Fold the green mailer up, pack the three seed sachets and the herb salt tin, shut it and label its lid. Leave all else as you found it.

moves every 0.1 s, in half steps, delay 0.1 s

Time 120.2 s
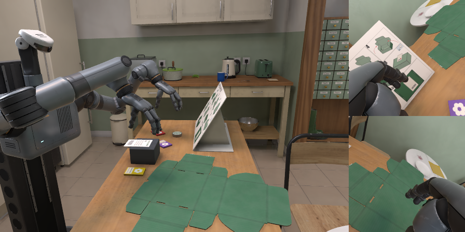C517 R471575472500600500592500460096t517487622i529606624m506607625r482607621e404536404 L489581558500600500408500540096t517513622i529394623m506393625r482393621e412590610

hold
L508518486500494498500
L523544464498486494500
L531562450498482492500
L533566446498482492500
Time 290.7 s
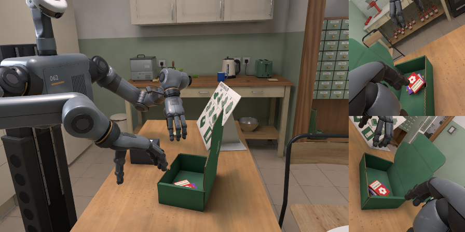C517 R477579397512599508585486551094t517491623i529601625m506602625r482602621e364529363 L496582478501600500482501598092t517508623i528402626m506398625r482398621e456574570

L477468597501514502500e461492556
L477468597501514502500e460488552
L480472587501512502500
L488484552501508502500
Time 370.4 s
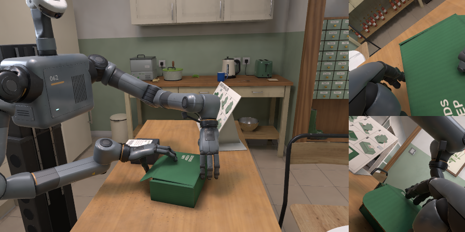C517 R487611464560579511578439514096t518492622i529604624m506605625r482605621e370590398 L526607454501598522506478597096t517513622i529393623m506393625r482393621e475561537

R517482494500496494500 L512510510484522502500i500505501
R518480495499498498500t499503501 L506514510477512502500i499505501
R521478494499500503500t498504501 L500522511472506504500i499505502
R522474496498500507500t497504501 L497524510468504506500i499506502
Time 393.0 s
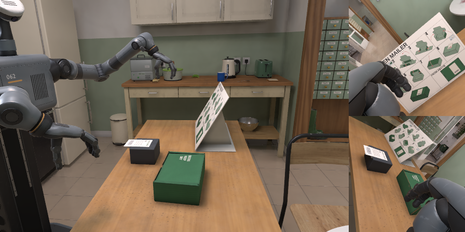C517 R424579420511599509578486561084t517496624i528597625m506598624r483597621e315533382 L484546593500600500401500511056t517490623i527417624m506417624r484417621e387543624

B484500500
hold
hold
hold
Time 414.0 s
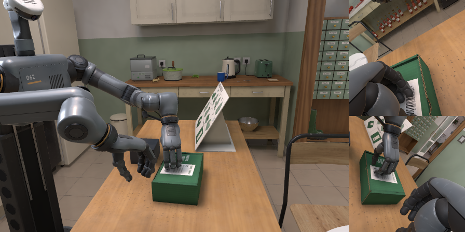C517 R474579395511599509577486562022t517528624i525566625m506566625r486567621e364530374 L492604455498599512485488598030t516476623i526430624m506430624r485430621e448563550

Rt500495500i500504500m500504500r500504500 L501482502t500506500i501492501m500492501r499494500
R503502501t500490500i501510500m500510500r499510500 L500452506t500512500i501484500m500485501r499488500
Rt500485500i501515500m500515500r499512500 L501432525497496499500t500517500i502483500m500483500r499486500
Rt500482500i502517500m500517500r499513500 L498436550495492498500t500518500i502484499m500484499r499484500
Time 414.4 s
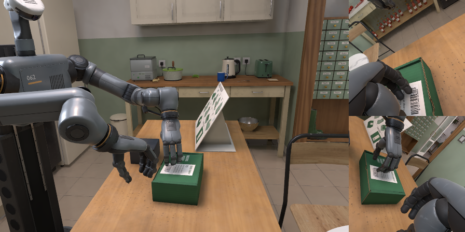C517 R475579395511599509577486562034t517522624i526572625m506572625r485573621e364530374 L492597456498599513484487598047t516483624i527420625m506420625r485422621e449561551

Rt500481500i502518500m500518500r499516500 L496450574490488497500t500516500i501488500m500488499r499485500
Rt500484499i501515500m500515499r498517500 L497460589488484496500
Ri501509500 L498466595488482496500i500497500m500497500
Rm500504500 L497466593489484498500
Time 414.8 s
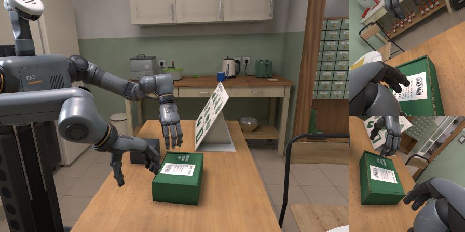C517 R475579395511599509577486562075t517501624i528593625m506593625r483592622e364530374 L492587472500600505474495597080t516501624i528405625m506405624r483406621e446561566

L496466591489484498500
L497466593488484496500
L497468593488484496500
L497468593490484497500
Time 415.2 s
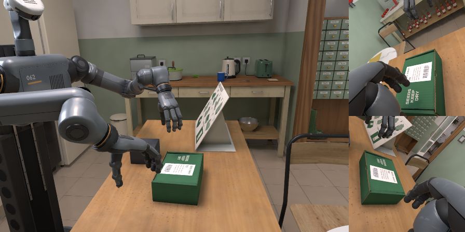C517 R475579395511599509577486562080t517498623i528595625m506595625r483595621e364530374 L491580492503600495463506593081t516502624i528405625m506405624r483405621e437561586

L498468591489484498500
L498470584489486498500
L497480555495490498500
hold
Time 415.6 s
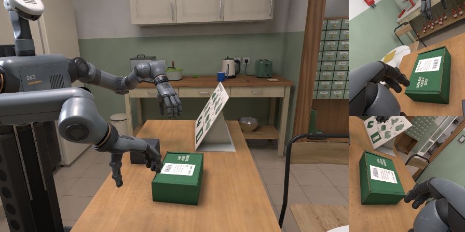C517 R475579395511599509577486562080t517498623i528595625m506595625r483595621e364530374 L491573510507599488453514587081t516502624i528405625m506405624r483405621e424559601

hold
R501502497
hold
hold
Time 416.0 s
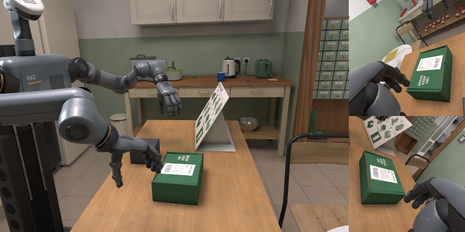C517 R475579395511599509577486562080t517498623i528595625m506595625r483595621e364530374 L491573511507599488452514587081t516502624i528405625m506405624r483405621e422558603

R498498501 L499500503
R497496499 L499500503
R497498499
hold
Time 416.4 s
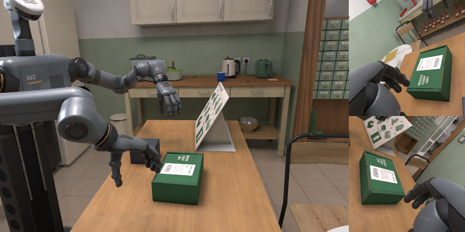C517 R474578395511599509577486562080t517498623i528595625m506595625r483595621e363530374 L490573511507599488452514587081t516502624i528405625m506405624r483405621e422558603

hold
hold
hold
hold
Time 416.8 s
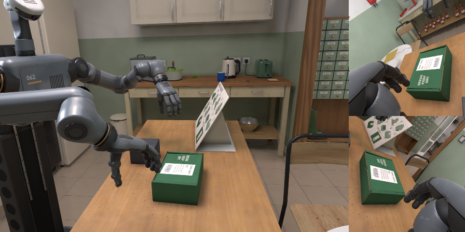C517 R474579395511599509577486562080t517498623i528595625m506595625r483595621e363530374 L490573511507599488452514587081t516502624i528405625m506405624r483405621e422558603

L500500500
hold
hold
hold
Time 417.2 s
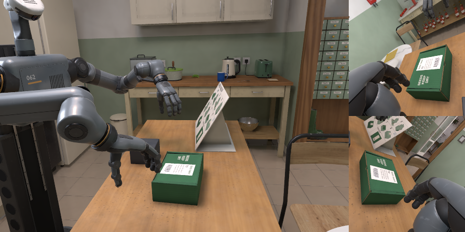C517 R474579395511599509577486562080t517498623i528595625m506595625r483595621e363530374 L490573511507599488452514587081t516502624i528405625m506405624r483405621e422558603

done
